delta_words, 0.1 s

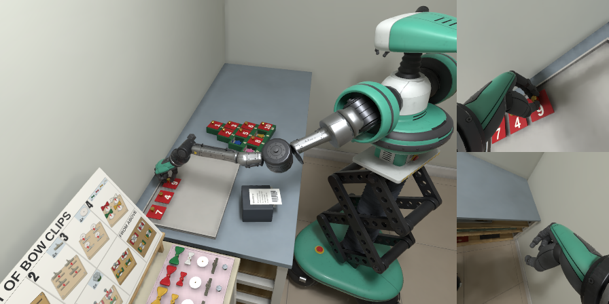R 733 583 1431, 0 100 0, -57 0 82, 10, tips 15 29 124, 15 65 126, 6 44 74, -10 40 66, -22 39 59. L -249 894 890, 1 100 0, 97 -1 -25, 9, tips 15 -35 124, 23 -58 125, 6 -59 125, -9 -41 58, -21 -40 53. Base. Camera 928, 0 64 77, 100 0 0

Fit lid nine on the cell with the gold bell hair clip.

R right 0 open 1t500500500i500500500m500500500r500500499l500500499 L up 12 close 9t501494498i499503499m500503498r499499499l500500500 B500500500
